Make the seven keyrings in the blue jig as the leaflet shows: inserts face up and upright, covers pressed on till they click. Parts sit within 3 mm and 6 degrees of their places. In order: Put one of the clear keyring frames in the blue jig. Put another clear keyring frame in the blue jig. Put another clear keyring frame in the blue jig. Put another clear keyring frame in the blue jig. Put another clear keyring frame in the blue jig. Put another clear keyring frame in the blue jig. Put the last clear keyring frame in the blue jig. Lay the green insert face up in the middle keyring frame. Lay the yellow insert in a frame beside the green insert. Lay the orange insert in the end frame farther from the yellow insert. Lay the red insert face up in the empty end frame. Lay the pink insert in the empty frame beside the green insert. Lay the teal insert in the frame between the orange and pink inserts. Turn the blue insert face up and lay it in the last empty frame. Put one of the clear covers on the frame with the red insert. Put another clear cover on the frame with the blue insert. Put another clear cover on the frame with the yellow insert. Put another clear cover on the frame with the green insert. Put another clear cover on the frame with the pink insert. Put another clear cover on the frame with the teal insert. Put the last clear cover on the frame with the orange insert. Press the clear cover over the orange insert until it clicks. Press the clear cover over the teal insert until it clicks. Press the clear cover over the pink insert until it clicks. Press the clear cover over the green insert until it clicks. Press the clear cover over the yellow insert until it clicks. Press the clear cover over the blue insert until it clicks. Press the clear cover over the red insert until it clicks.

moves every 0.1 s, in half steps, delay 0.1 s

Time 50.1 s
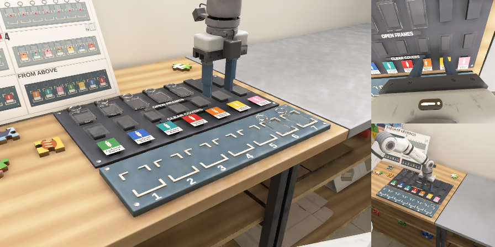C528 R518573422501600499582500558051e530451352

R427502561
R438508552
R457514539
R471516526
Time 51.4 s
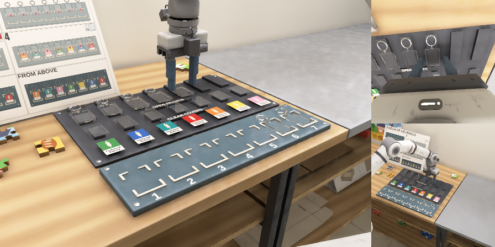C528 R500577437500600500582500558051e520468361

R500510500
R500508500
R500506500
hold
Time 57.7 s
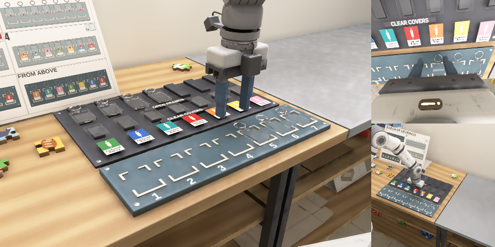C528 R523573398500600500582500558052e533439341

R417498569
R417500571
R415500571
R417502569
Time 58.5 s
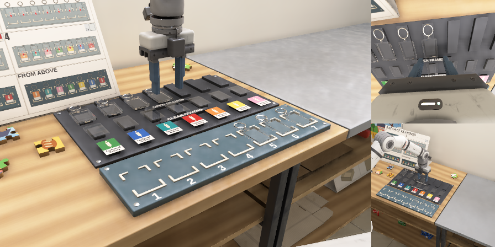C528 R491574426501600499582500558052e516459354

R484512514
R494508507
hold
R498500501
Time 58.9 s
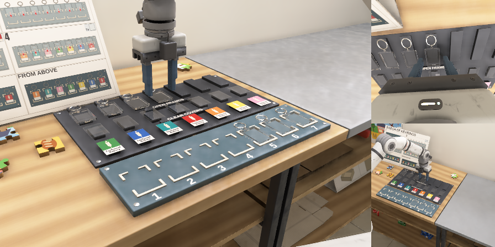C528 R487576428500600500582500558052e513464356

hold
hold
R502504499
R502508499
R500512500
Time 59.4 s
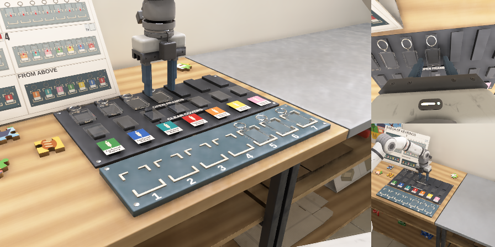C528 R487577428500600500582500558052e513464357

R500512500
R500508500
R500504500
R500502500
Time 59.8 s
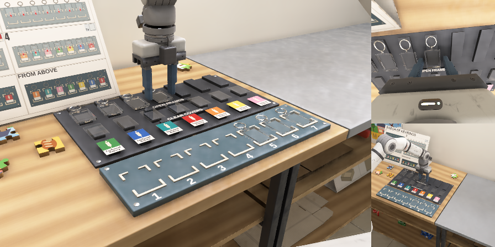C528 R487579429500600500582500558052e513466357

hold
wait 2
R499500498500500500486
hold
R500498500
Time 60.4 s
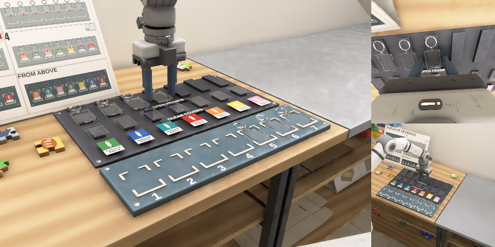C528 R487580428500600500582500558052e513466357

hold
hold
hold
hold
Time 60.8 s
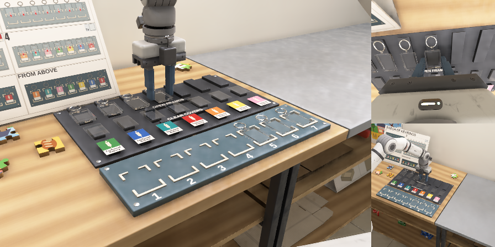C528 R487579429500600500582500558040e513466357

R500500500500500500497
hold
hold
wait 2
R499486498
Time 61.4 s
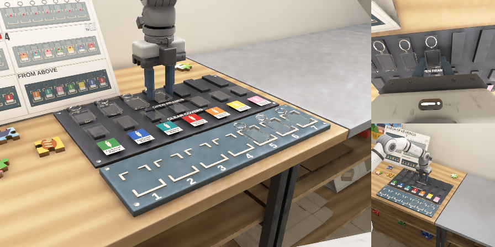C528 R487580429500600500582500558040e513466357

R503472497
R512464485
R521468471
R535476451502500499500
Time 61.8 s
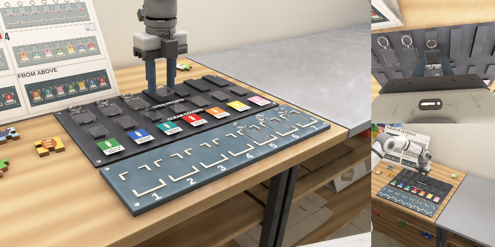C528 R489574426500600500582500558040e514462355

R549484435
R558492421502500499500
R563500415502500499500
R564502413502500499500
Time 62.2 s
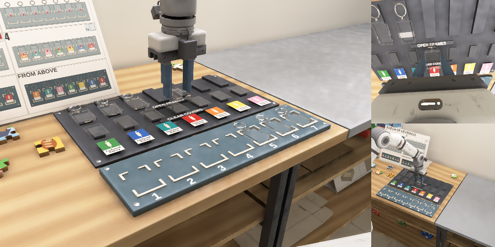C528 R499571412500600502582499558040e519450348

R565502415502500499500
R561506418
R557510422
R550512433499500498500
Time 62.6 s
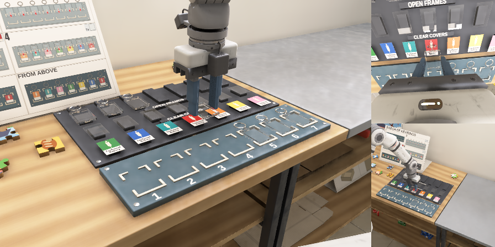C528 R512573394501600503582498558040e525440339

R541512442
R532512454
R527514463
R521514471
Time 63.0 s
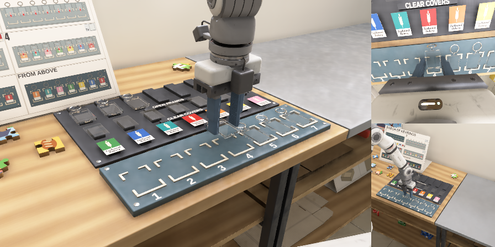C528 R520575382501600503582497558040e529436335

R518514479
R512508487
R507504491
hold
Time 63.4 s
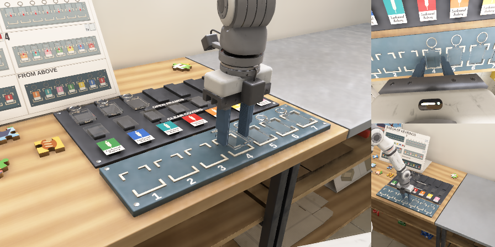C528 R523578378501600503582497558040e531435335

hold
hold
R500504500
R500508500
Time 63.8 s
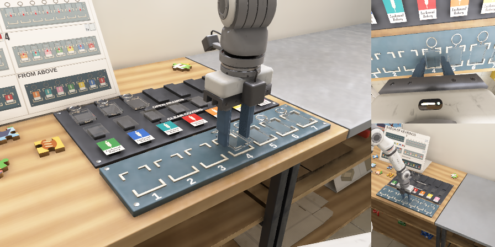C528 R523578378501600503582497558040e531435335

R500508500
hold
R499502496
R498502494
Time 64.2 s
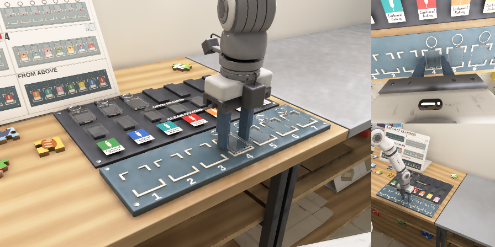C528 R523579378501600503582497558040e530436336

R498504494496500501500
R499504498492500503500
hold
hold
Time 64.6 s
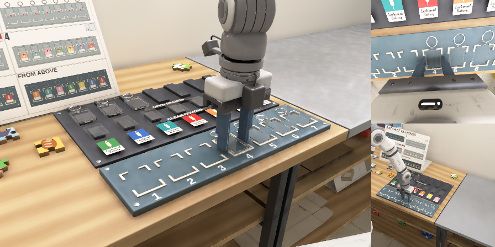C528 R523580377500600500582500558040e530437337

hold
R500500500500500500507
hold
hold
hold
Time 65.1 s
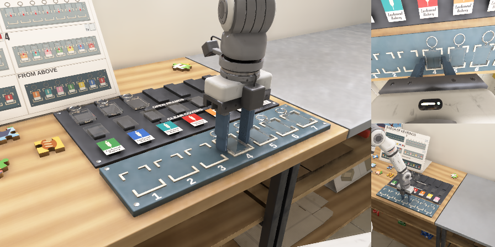C528 R523580377500600500582500558047e531437337

hold
hold
R502488499500500500505
R498476501
R485468512
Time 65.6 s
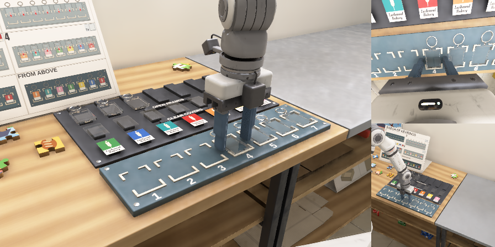C528 R523578377500600500582500558052e531437337

R465468528
R443478549
R425490562
R417498569
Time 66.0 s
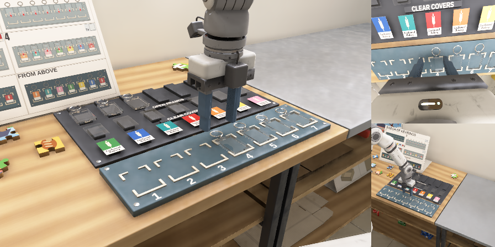C528 R514573385500600500582500558052e528435335

R415500571
R417500571
R417500569
R415500570501502502500
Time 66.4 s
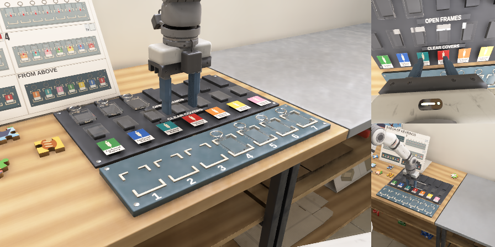C528 R495573402501600499582500558052e517446343

R417502569
R427504561
R440508552
R456512537502500499500
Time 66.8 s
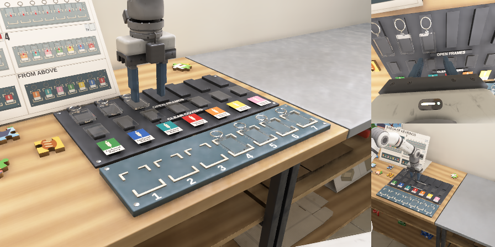C528 R480573414500600499582500557052e510454348

R470516524
R483512513
R492508507
hold
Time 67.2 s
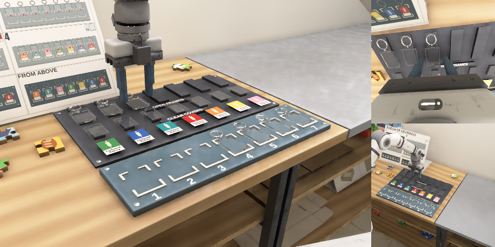C528 R475576419501600500582500557052e506461351

hold
hold
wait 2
R500504500
R500508500
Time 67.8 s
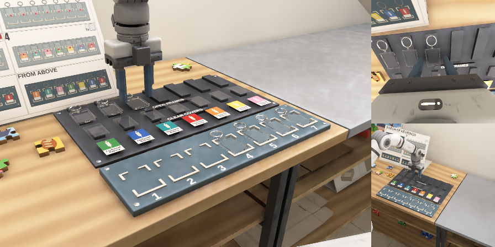C528 R475577419501600500582500557052e506461352

R500512500
R500512500
R500508500
R500504500
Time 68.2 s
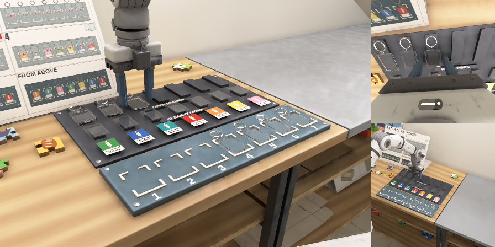C528 R475579419501600500582500557052e506463352

R500502500
hold
hold
hold
R502498499500500500486
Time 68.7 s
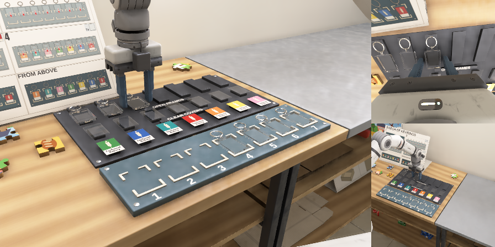C528 R474580419501600500582500557052e506463353

hold
R500500500
hold
hold
R500500500500500500497
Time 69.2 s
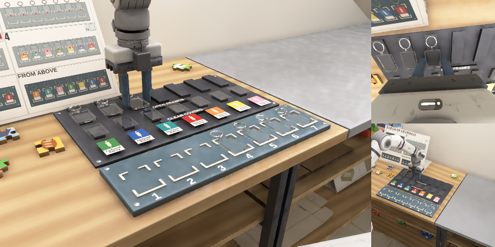C528 R475579419501600500582500557040e506463353

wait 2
R499488498
R503474497
R512464485
R521466471
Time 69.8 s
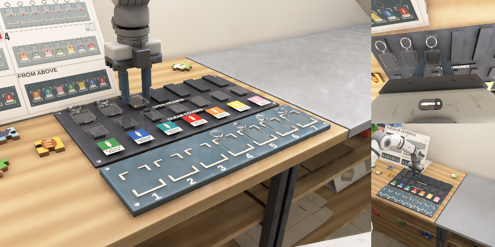C528 R475577419501600500582500557040e506462352

R535474451
R549484435502500499500
R559494423
R563500415502498499500
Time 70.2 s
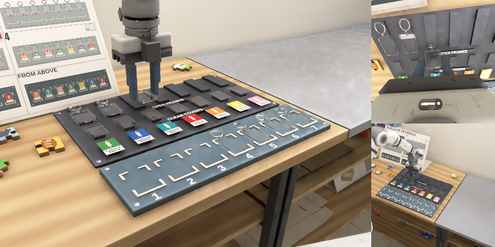C528 R482572410501600501582499557040e510451345

R565502415502498499500
R565502415502500499500
R561504418502500499500
R557510422
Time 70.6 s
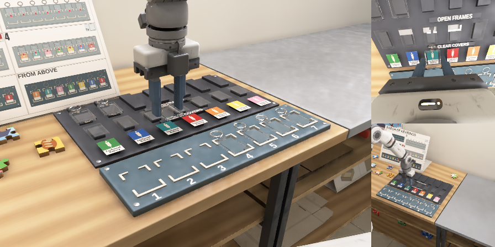C528 R495572391501600503582498558040e517440336

R548512433499500498500
R541512444
R532512454
R527514463
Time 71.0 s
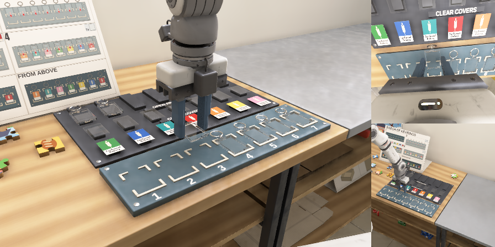C528 R505574377501600503582497558040e521434331

R521514471
R516514479
R510508486
R507504491
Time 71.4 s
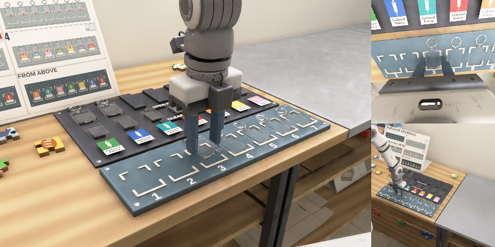C528 R510577370501600503582497558040e522434331

hold
hold
hold
R499504498
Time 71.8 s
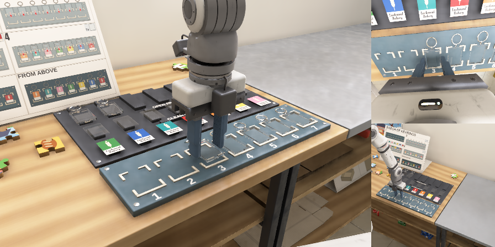C528 R511578369501600503582497558040e523434331

R500508500
R500508500
R500504500
R500502496
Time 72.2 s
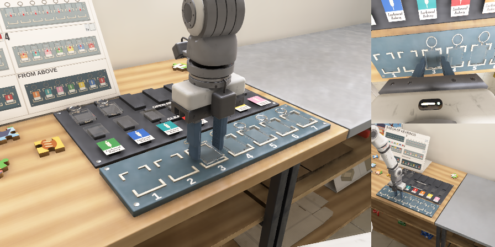C528 R510579369501600503582497558040e522435332

R500502494
R499504496496500501500
R499504498492500503500
hold
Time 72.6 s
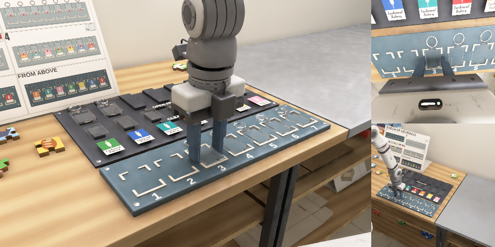C528 R510579368501600502582498558040e522435332

hold
hold
R500500500500500500507
hold
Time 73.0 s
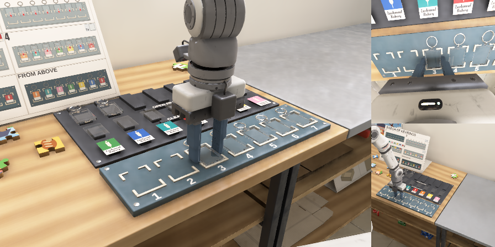C528 R510580368500600500582500558040e522435333

hold
hold
hold
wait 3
R500488500500500500505
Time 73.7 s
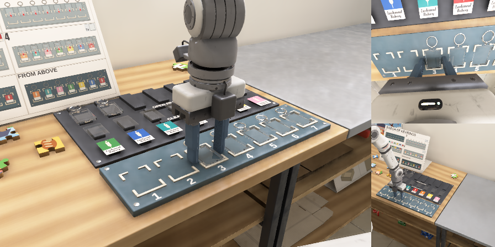C528 R510580368500600500582500558047e522435333

R498476501
R485468512
R465468528
R441478549500502500500
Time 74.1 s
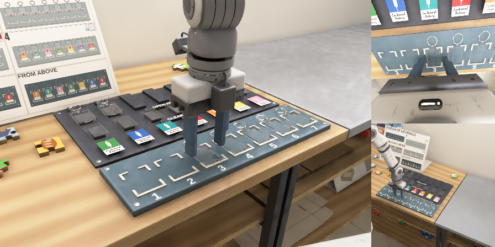C528 R509576369500600500582500558052e523433330

R425490562
R415498571500502500500
R414500572500504500500
R415500570
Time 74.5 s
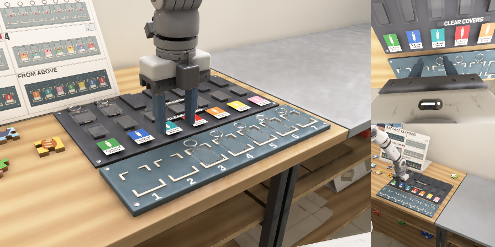C528 R495573382501600500582500557052e516437333

R417502569500502500500
R415502571501502502500
R417500571501504502500
R427502561
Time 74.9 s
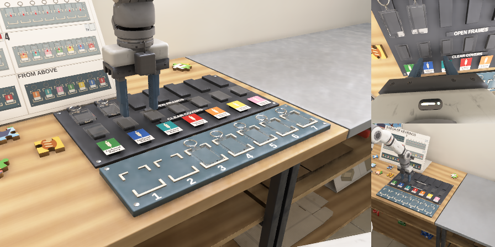C528 R477573397501600499584500555052e507447340

R438508551
R454514538
R471516526
R484512514
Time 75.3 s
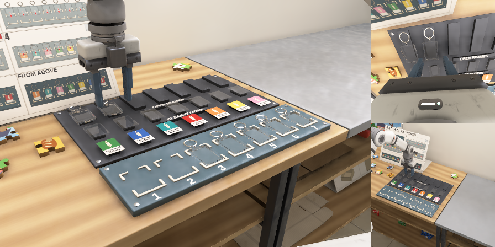C528 R464575409501600499584500554052e501458346

R491506505
R496504501
hold
hold
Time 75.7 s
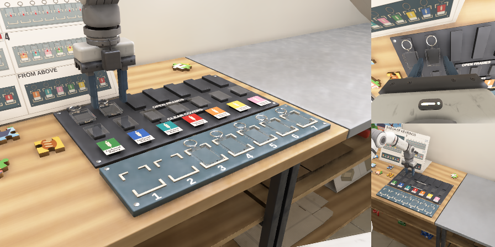C528 R461577411500600500584500554052e499461347

hold
R500502500
R500508500
R500512500
R500512500
